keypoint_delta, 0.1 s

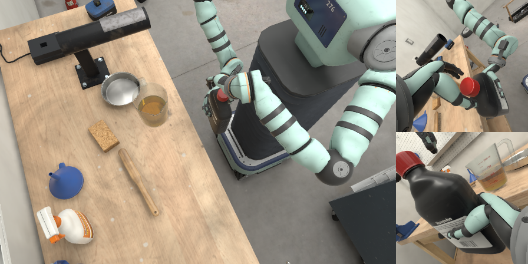R 96 934 460, 21 14 -97, -98 1 -21, 51, tips 11 3 105, 18 66 105, 3 67 105. L 95 798 460, 0 100 0, 67 0 -74, 66, tips 12 0 104, 18 -78 105, 3 -79 105. Camera 1875, 2 93 38, 100 -3 0

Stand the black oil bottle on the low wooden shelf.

R500499500486501497515500503t505544490i500473492m500485495 L500501500496501509511501492t501494500i500506500m500504500
